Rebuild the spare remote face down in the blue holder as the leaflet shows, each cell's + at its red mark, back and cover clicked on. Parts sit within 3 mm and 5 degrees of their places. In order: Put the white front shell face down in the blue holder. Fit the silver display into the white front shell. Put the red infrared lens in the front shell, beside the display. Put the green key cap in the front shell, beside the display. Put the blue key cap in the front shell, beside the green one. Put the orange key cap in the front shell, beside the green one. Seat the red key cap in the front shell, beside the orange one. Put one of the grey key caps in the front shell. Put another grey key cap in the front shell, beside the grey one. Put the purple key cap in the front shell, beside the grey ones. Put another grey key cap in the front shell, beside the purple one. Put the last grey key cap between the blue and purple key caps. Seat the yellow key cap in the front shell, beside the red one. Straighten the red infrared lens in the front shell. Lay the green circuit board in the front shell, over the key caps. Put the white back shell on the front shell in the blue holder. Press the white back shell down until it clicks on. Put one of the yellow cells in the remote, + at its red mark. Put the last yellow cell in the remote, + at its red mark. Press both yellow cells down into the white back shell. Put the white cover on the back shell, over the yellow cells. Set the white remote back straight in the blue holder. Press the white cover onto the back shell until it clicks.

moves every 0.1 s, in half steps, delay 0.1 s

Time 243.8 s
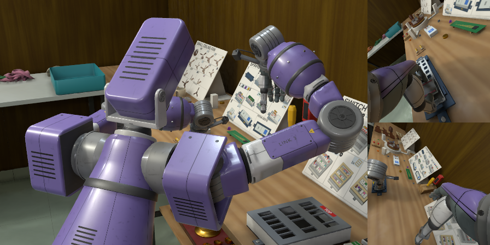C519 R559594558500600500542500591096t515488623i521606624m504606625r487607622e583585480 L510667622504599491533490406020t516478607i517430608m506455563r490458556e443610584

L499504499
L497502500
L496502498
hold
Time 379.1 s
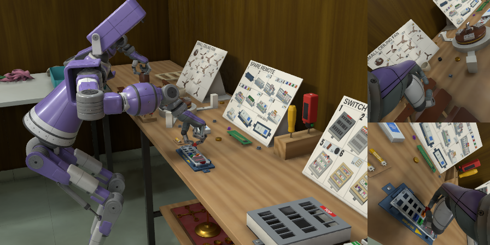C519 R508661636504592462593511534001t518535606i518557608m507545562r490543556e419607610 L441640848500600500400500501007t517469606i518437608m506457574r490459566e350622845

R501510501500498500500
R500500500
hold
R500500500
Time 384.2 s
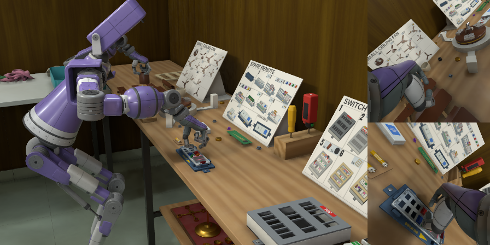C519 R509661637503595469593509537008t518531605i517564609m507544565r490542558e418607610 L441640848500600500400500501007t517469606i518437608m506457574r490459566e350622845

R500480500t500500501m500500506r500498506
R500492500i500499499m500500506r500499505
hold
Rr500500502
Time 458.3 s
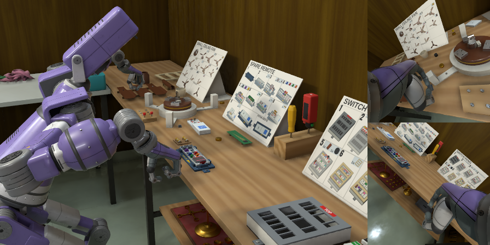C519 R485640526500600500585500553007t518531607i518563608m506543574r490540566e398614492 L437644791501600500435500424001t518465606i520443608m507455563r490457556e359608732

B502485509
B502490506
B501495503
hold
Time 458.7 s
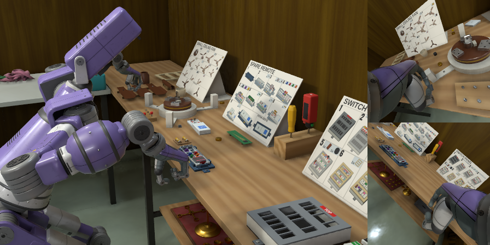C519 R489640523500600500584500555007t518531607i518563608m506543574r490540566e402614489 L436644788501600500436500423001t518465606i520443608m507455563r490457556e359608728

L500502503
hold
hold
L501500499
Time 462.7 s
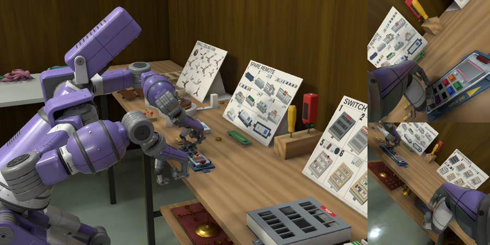C519 R488639524500600499584500555007t518531607i518563608m506543574r490540566e402614489 L505663647493598518407500464001t519466606i520443608m507455563r490457556e453604698

hold
hold
L499504501500498497500
L496510501
L496514501
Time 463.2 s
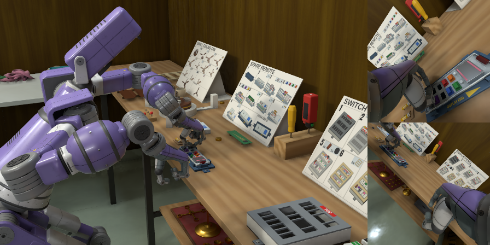C519 R488639524500600499584500555007t518531607i518563608m506543574r490540566e402614489 L505664647495598517407501463001t519466606i520443608m507455563r490457556e453604698

L499514501
L499512501
hold
L496502498
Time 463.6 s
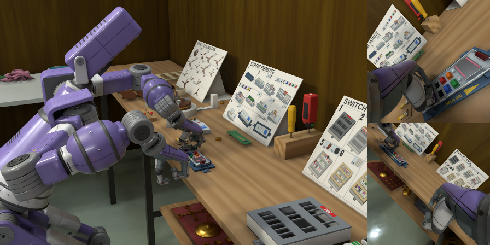C519 R488639524500600499584500555007t518531607i518563608m506543574r490540566e402614489 L504666648495598517407502463001t519466606i520443608m507455563r490457556e453606698

L496502498
hold
hold
L501504499
L503504497497500500500
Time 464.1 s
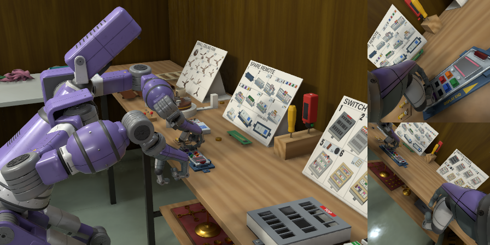C519 R488639524500600499584500555007t518531607i518563608m506543574r490540566e402614489 L504667647495598517407502463001t519466606i520443608m507455563r490457556e453606698

L503504495493500498500
L502504496492500497500
L500504497492500497500
L500504500492500497500
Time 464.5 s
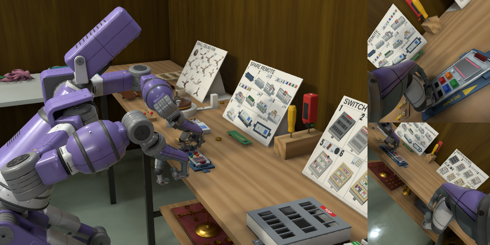C519 R488639524500600499584500555007t518531607i518563608m506543574r490540566e402614489 L504667647496599513407502462001t518466606i520443608m507455563r490457556e452607700

L500504500493500498500
hold
hold
hold
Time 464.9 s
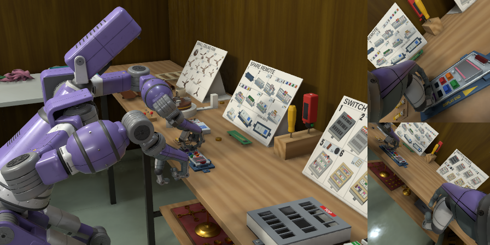C519 R488639524500600499584500555007t518531607i518563608m506543574r490540566e402614489 L504667647497600510407501462001t518466606i520443608m507455563r490457556e451607701

hold
Lt501495498i500506496
Lt500498499i500502499
Lt500501500i500499500
Lt500502500
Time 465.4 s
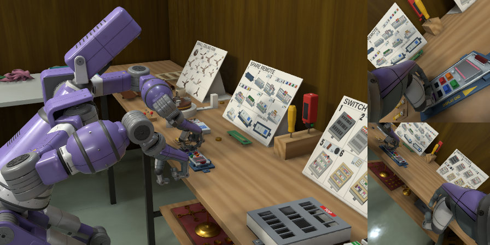C519 R488639524500600499584500555007t518531607i518563608m506543574r490540566e402614489 L504667647497600510407501462002t518466606i519443608m507455563r490457556e451607701

Lt500503500i500498500
Lt500503501i500497501
Lt500504501i500495501
Lt500504501
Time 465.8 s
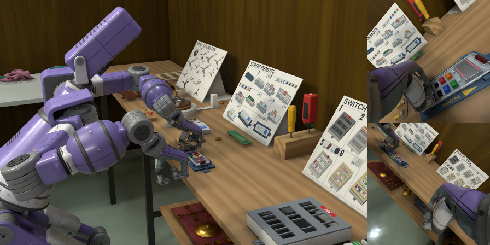C519 R488639524500600499584500555007t518531607i518563608m506543574r490540566e402614489 L505667647497600510407501462004t518468605i519441608m507455563r490457556e451608701

Lt501504501i500496500
Lt501504501
hold
Lt501503502i500500501
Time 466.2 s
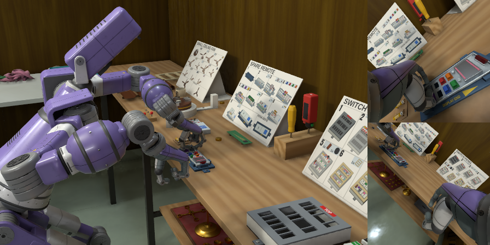C519 R488639524500600499584500555007t518531607i518563608m506543574r490540566e402614489 L505667647497600509407501462009t518470605i519437608m507455563r490457556e451607701

L499502499t500503501i500501500
Lt500506502i499497500m500501503r500501502
L499498499t500506502m500501506r500501505
L500490500t499505503i498497500r500503506
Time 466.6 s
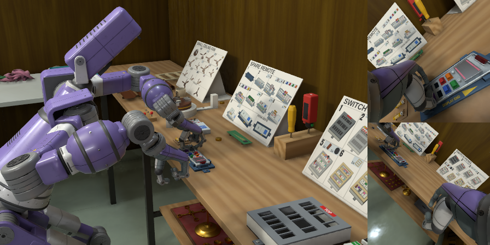C519 R488639524500600499584500555007t518531607i518563608m506543574r490540566e402614489 L504667647497600509407501462013t518473606i519435608m507457566r490458558e451607701

L500472503500504500500i499500500m500500506r500502506
L498452507500508500500t499499501m500500506r500501505e489464512
L493432514500518500500t500496499
L489420523499532499500
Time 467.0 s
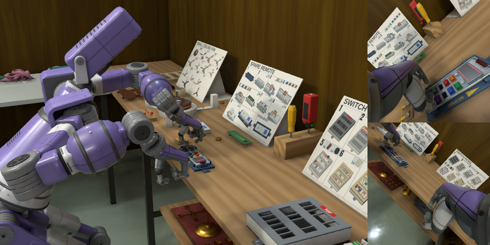C519 R488639524500600500584500555007t518531607i518563608m506543574r490540566e402614489 L504658648498600510405501468014t517475608i518435608m507457573r490460565e449601704

L482430537497550500500t500497499
L479450545496562501500
L476474548496568501500
L476488551496574501500e405506565
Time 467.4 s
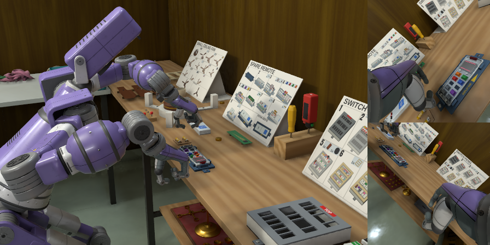C519 R488639524500600500584500555007t518531607i518563608m506543574r490540566e402614489 L500647656501600508400501509011t518472607i518435608m507457574r490460565e433599718

L474496552494576502500e410514555
Re499504499 L475496554494576502500e425516539
L474498552496574504500e440522529
L477494552497574503500e459514517
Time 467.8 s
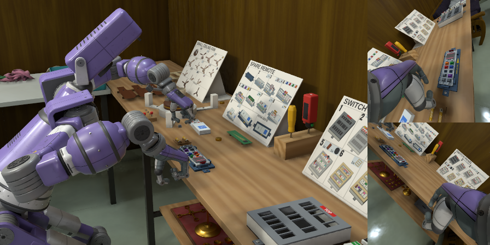C519 R488639524501600500584500555007t518531607i518563608m506543574r490540566e402614489 L495645667503600504419500558010t518471607i518435608m507457574r490460565e417601727

L477502552497574505500
L478498551496576504500
L477496547498572504500
L477498544498568504500
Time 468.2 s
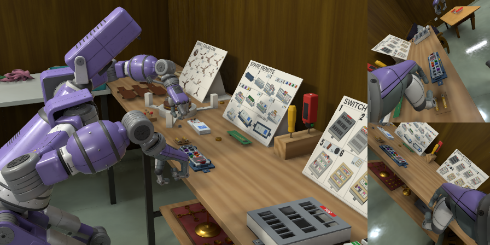C519 R488639524500600499584500555007t518531607i518563608m506543574r490540566e402614489 L490645677502600500459501591011t518471607i518435608m507457574r490460565e415605728

L484498533498550504500
L490500522501536504500
L495500510503518503500
L497502503501506501500
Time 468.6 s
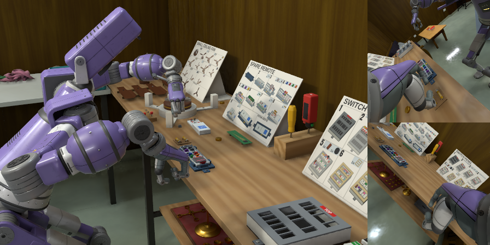C519 R488639524500600499584500555007t518531607i518563608m506543574r490540566e402614489 L488644682501600500485500599010t518471607i518435608m507457574r490460565e418607727

Le500492500
hold
hold
hold
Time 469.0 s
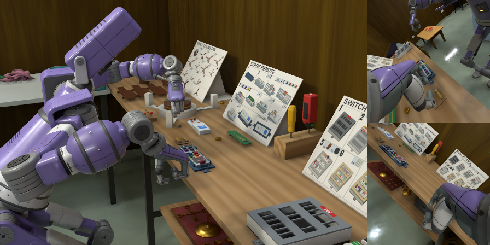C519 R488639524500600499584500555007t518531607i518563608m506543574r490540566e402614489 L487645682500600500485500599010t518471607i518435608m507457574r490460565e418606727

B502504500
B506510500
B511517500
B515523500
B518529500
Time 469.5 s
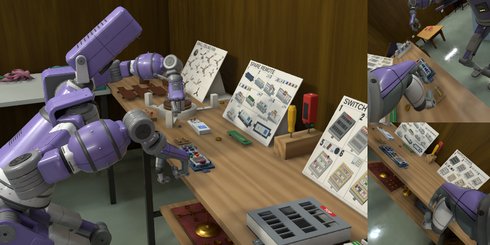C519 R489640529500600500584500555007t518531607i518563608m506543574r490540566e404614496 L488644687500600500485500599010t518471607i518435608m507457574r490460565e419606734

B520533500
B522535500
B523536500
B522534500
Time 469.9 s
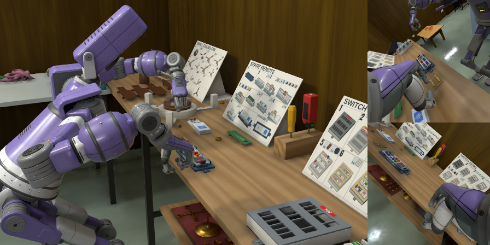C519 R493639545500600499584500555007t518531607i518563608m506543574r490540566e407614512 L492645704500600500485500599010t518471607i518435608m507457574r490460565e423606751

B521533500
L500498500 B518529500
B515525500
B511519500
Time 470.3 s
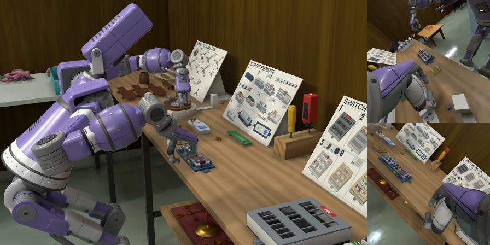C519 R496639560500600499584500555007t518531607i518563608m506543574r490540566e410614526 L495645719500600500485500599010t518471607i518435608m507457574r490460565e426606765

B507512500
hold
hold
L500504497 B500500500
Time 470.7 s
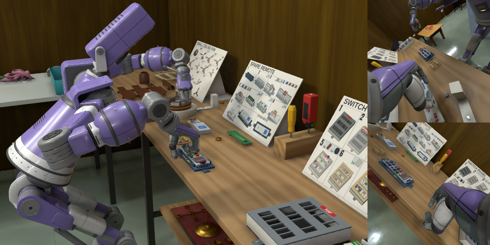C519 R497639565500600499584500555007t518531607i518563608m506543574r490540566e411614530 L496644724500600500485500599010t518471607i518435608m507457574r490460565e427606768

L499534501
L497570505
L495588507501498501500
L496582504
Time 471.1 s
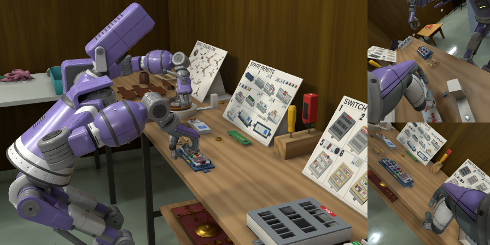C519 R497639565500600499584500555007t518531607i518563608m506543574r490540566e411614530 L496654724500600500485500599010t518471607i518435608m507457574r490460565e426611769

L497550503
L499522501e496504501
Le499492501
hold
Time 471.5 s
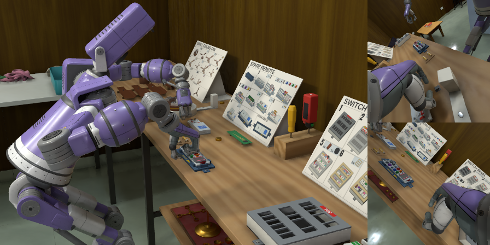C519 R497639565500600499584500555007t518531607i518563608m506543574r490540566e411614530 L495663725500600500484500599010t518471607i518435608m507457574r490460565e425613769

hold
hold
hold
L496512496500498500500
L491524492
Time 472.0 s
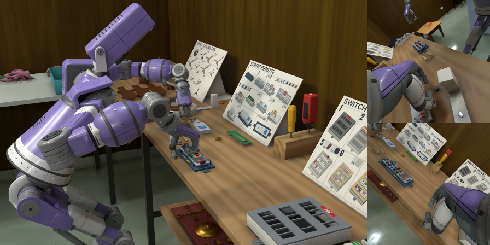C519 R497639565500600499584500555007t518531607i518563608m506543574r490540566e411614530 L495663724500600501484499599010t518471607i518435608m507457574r490460565e425613769

L491532492497498500500
L493532495497498500500
L495528497500498500500
L499520499
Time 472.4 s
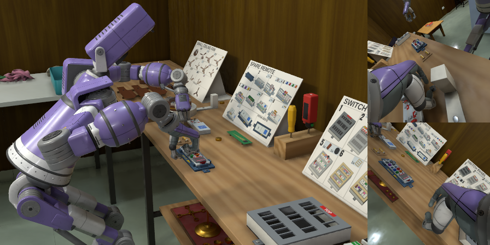C519 R497639565500600499584500555007t518531607i518563608m506543574r490540566e411614530 L494670723500600500482500598010t518471607i518435608m507457574r490460565e423616769

L500510500
hold
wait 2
Lt500496500i500505500
L497500500
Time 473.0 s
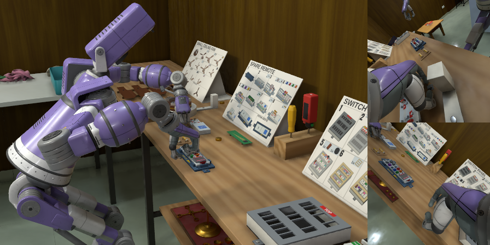C519 R497639565500600499584500555007t518531607i518563608m506543574r490540566e411614530 L494671723500600500482500598010t518471607i518435608m507457574r490460565e423616769

Li501505500
Lt500497500i501505500
Li501505500
Lt500498500i500505500
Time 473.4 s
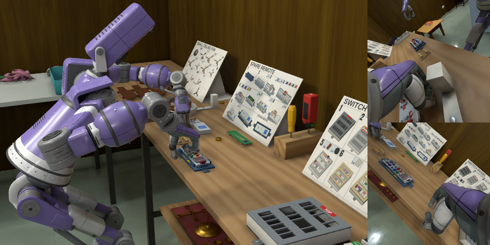C519 R497639565500600499584500555007t518531607i518563608m506543574r490540566e411614530 L493671723500600500482500598002t518467607i519442608m507457574r490460565e423616769

Lt500497500i500505500
Lt500499500i500501500
Lt500499498i500502498
Lt501496496i501505496m500500497r500499498
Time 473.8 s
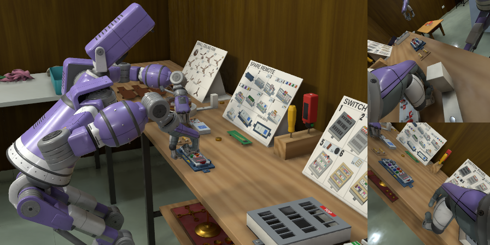C519 R497639565500600499584500555007t518531607i518563608m506543574r490540566e411614530 L493671723500600500482500598000t517465607i519445609m507457574r490460565e423616769

Lt501493496i502507496r500500497
Lm500500497r500500497
Lt500492497i501508496m500500497r500500497
Lm500500497r500500497
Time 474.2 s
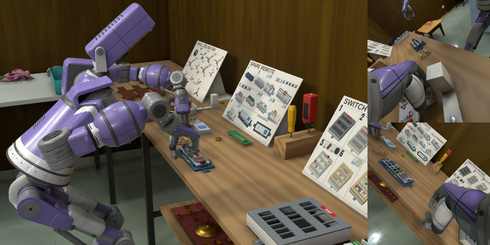C519 R497639565500600499584500555007t518531607i518563608m506543574r490540566e411614530 L493671723500600500482500598000t518465606i520446608m507457571r490460562e423616769

Lm500500497
L500498500t501492496m500500497r500499497
L500494500
L501484501m500500497r500499497
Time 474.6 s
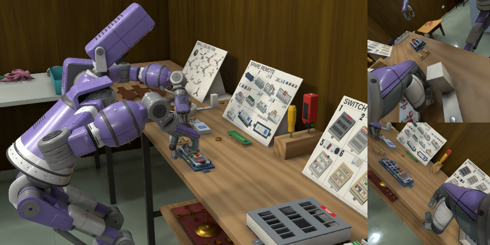C519 R497639565500600499584500555007t518531607i518563608m506543574r490540566e411614530 L493671723500600500482500598000t517465606i519445608m507456567r490459559e423616769

L500470500
L500448500
L500428500i502508495m500499498r500499499e501470501
L500414500e501462501
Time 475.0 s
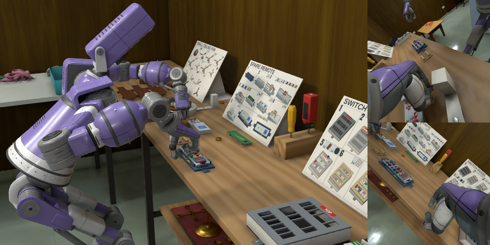C519 R497639565500600499584500555007t518531607i518563608m506543574r490540566e411614530 L493662723500600500482500598000t517465606i519445608m507456564r490458557e423612770

L500414500e503464500
L500428500
L501452499
L500476500
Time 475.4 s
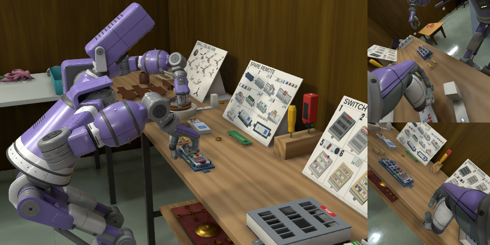C519 R497639565500600499584500555007t518531607i518563608m506543574r490540566e411614530 L493646723500600500482500598000t518465606i520446608m507455563r490457556e423606770

hold
hold
hold
B500498497
B501492488
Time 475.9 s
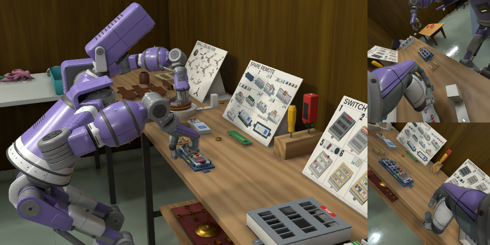C519 R497639565500600499584500555007t518531607i518563608m506543574r490540566e411614530 L493645723500600500482500598000t518465606i520446608m507455563r490457556e424606770

B501484476
B502477465
B502471456
B502468451
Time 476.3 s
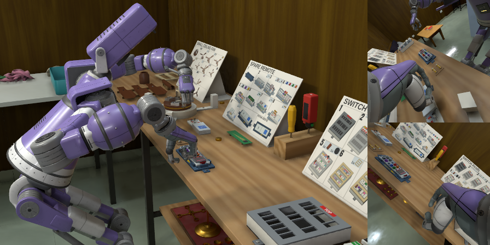C519 R494639551500600499588500548007t518531607i518563608m506543574r490540566e404614521 L502645709500600500490500599000t518465606i520446608m507455563r490457556e438606758

B501467450
B501470454
B501474461
B501481471
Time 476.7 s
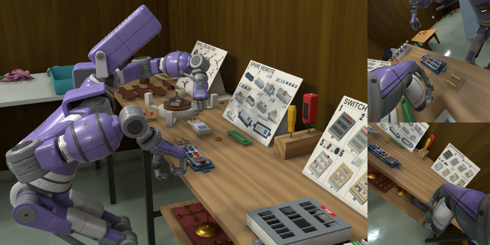C519 R485640525500600500593500536007t518531607i518563608m506543574r490540566e392614508 L514645681500600500503500600000t518465606i520446608m507455563r490457556e458606739

B501490483
hold
Lt502493497r500499500
hold
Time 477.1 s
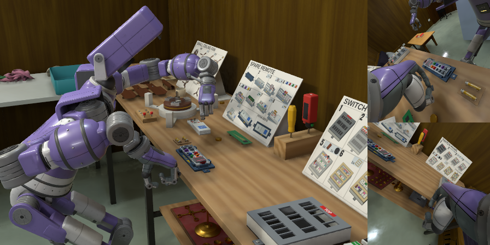C519 R481639518500600500595500532007t518531607i518563608m506543574r490540566e389614506 L517645672500600500508500600000t518465606i520446608m507455563r490457556e462606735

hold
hold
hold
hold
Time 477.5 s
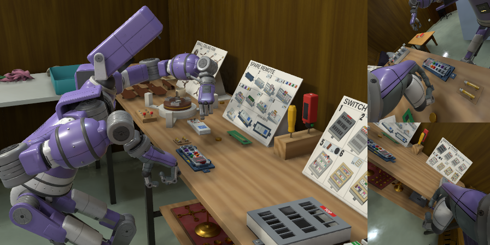C519 R481639519500600499595500532007t518531607i518563608m506543574r490540566e389614506 L517645673500600500507500600000t518465606i520446608m507455563r490457556e462606735

L502500490500498500500
L506500476500494500500
L510502457500490500500
L512504441500488500500
L516504422500484500500
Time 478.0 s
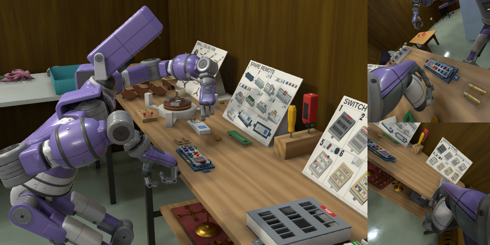C519 R481639519500600499595500532007t518531607i518563608m506543574r490540566e389614506 L519645666500600500503500600000t518465606i520446608m507455563r490457556e465606733

L520504408500480500500e543492464
L522504398499478499500e548484455
L522504395499478499500
L522502395499478499500
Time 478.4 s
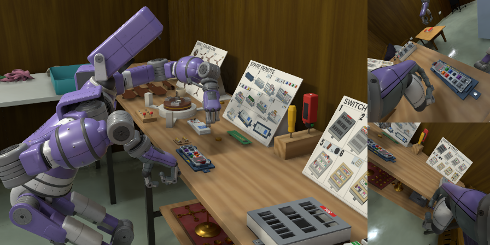C519 R481639519500600499595500532007t518531607i518563608m506543574r490540566e389613506 L523646647500600500489500599000t518465606i520446608m507455563r490457556e475604724

L521506396500476500500
L522506398499476499500e548482434
L522512398499478499500e544484432
L520522405499482499500e540492430
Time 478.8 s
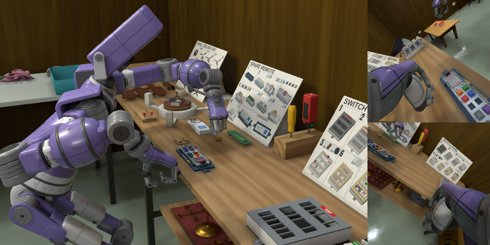C519 R481640519500600499595500532007t518531607i518563608m506543574r490540566e389614506 L527647626499600500473500596000t518465606i520446608m507455563r490457556e485601710

L518534409499484499500
L516548419500488497500
L516560430500490497500
L513560443
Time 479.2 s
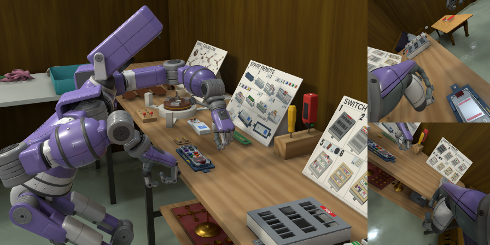C519 R481639519500600499595500532007t518531607i518563608m506543574r490540566e389614506 L530655608500600500463500593000t518465607i520446608m507455563r490456556e491604696

L511556455500496500500
L508540469e509516468
L504528480499498499500e507508478
L503512492
